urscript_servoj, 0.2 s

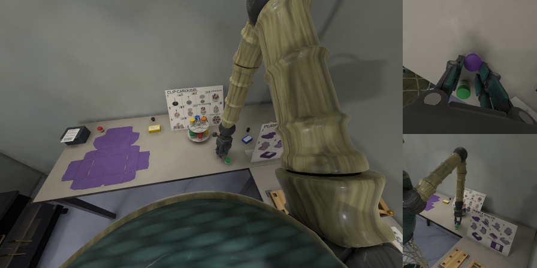R joints 125 4 1 123 -50 -3 26, 568 -237 43, 0 0 -100, 37 -93 -1, 33. Torso joints 716. Base. Camera 126 -15 781, 64 -13 -76, -19 -98 0
servoj([2.1852, 0.0696, 0.0089, 2.1518, -0.8807, -0.0563, 0.4478])
rq_move(180)
set_torso([0.716])
set_base([0.000, 0.000, 0.0000])

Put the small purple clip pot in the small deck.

servoj([2.1952, 0.0747, 0.0125, 2.1562, -0.8804, -0.0644, 0.4456])
rq_move(189)
set_base([0.000, 0.000, -0.0003])
